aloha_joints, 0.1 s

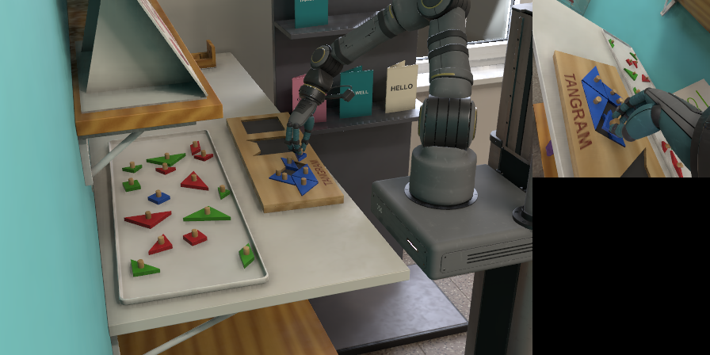R joints 121 38 59 111 9 52 -101, 274 -292 63, 3 2 -100, 87 49 3, 7, tips 13 30 104, 20 50 105, 5 48 105. Torso joints 509. Base. Camera 740 1153 736, -23 -87 -44, -96 27 -3
[2.105, 0.661, 1.034, 1.944, 0.150, 0.904, -1.770, 0.08, 0.013, 0.030, 0.104, 0.020, 0.050, 0.105, 0.005, 0.048, 0.105, 0.509, 0.000, 0.000, 0.000]

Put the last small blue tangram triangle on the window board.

[2.097, 0.672, 1.028, 1.945, 0.142, 0.901, -1.778, 0.05, 0.013, 0.031, 0.104, 0.020, 0.049, 0.104, 0.005, 0.047, 0.104, 0.509, 0.000, 0.000, 0.000]
